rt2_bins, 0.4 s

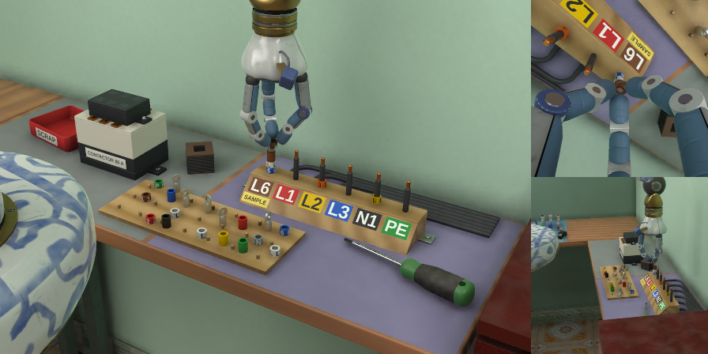R 563 5 820, -1 -1 -100, -33 94 0, 6, tips 0 -13 147, 14 7 147, -4 2 143. Base. Camera -151 -544 1243, 69 54 -48, 62 -78 1

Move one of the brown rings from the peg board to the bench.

0 133 133 127 127 129 134 244 128 128 128 128 128 128 128 128 128 128 128 128
